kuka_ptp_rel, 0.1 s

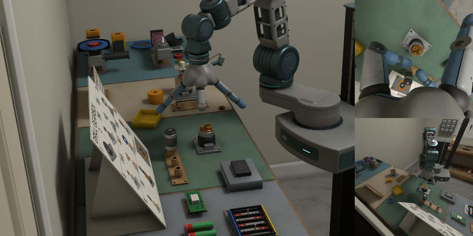R joints 75 -85 2 112 0 66 -53, 422 -101 117, 0 0 -100, 45 89 0, 18, tips 0 -19 128, 124 0 138, 0 18 128, -124 0 138. Torso joints 590. Base. Camera 1201 1320 838, -40 -82 -41, -88 46 -6

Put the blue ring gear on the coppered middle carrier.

GRIP(53.8)
SET_thumb({thumb_x 0.0, thumb_y -19.2, thumb_z 13.9})
SET_index({index_x -9.1, index_y 0.0, index_z 6.6})
SET_middle({middle_x 0.0, middle_y 21.2, middle_z 14.3})
SET_ring({ring_x 9.0, ring_y 0.0, ring_z 6.5})
